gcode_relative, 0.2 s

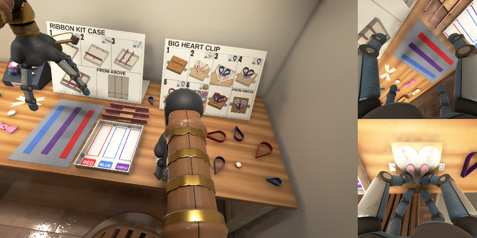R 321 -137 42, 1 -2 -100, -65 -76 1, 44, tips 0 -35 179, 29 0 179, 0 28 179, -29 0 179. L 479 341 159, 0 0 -100, 0 -100 0, 195, tips 0 110 179, 110 0 179, 0 -110 179, -110 0 179. Camera 67 -150 569, 67 7 -74, 19 -98 8

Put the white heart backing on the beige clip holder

T1 G91 G1 X0.8 Y0.3 Z1.8 A0.0 B0.0 C0.0 S48.8
T1 M100 (thumb) 0.0 3.1 0.9
T1 M100 (index) -0.1 0.4 -1.0
